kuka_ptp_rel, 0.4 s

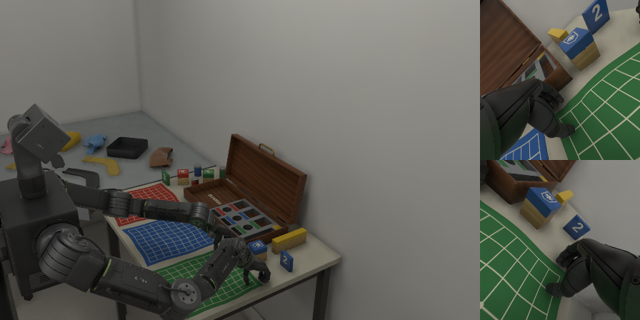R joints 52 24 -56 68 30 -60 39, 664 -161 13, 0 0 -100, 100 0 0, 41, tips 12 12 105, 18 66 106, 4 65 105, -10 65 102, -23 67 92. L joints 56 9 -61 58 24 -62 48, 667 48 12, -1 0 -100, -100 0 1, 43, tips 12 -10 105, 18 -65 105, 3 -66 105, -10 -65 102, -23 -67 92. Torso joints 715. Base. Camera -66 -1170 1048, 50 76 -42, 84 -54 2

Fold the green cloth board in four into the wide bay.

R: PTP_REL {A1 -0.22, A2 0.01, A3 -0.03, A4 -0.08, A5 -0.11, A6 0.23, A7 0.04}
R: GRIP(25.7)
R: SET_thumb({thumb_x 1.1, thumb_y 15.0, thumb_z -2.0})
R: SET_index({index_x 0.1, index_y -7.3, index_z -1.0})
R: SET_middle({middle_x 0.0, middle_y -4.4, middle_z -0.3})
R: SET_ring({ring_x 0.0, ring_y -7.1, ring_z 0.0})
R: SET_little({little_x -0.1, little_y -7.0, little_z 0.0})
L: PTP_REL {A1 -0.24, A2 0.00, A3 -0.06, A4 0.31, A5 -0.23, A6 -0.13, A7 0.27}
L: GRIP(4.4)
L: SET_thumb({thumb_x 2.7, thumb_y -31.1, thumb_z -9.2})
L: SET_index({index_x -1.0, index_y 15.5, index_z -3.0})
L: SET_middle({middle_x 0.0, middle_y 8.2, middle_z -1.6})
L: SET_ring({ring_x 0.0, ring_y 2.8, ring_z 0.0})
L: SET_little({little_x 0.0, little_y 4.4, little_z 0.0})
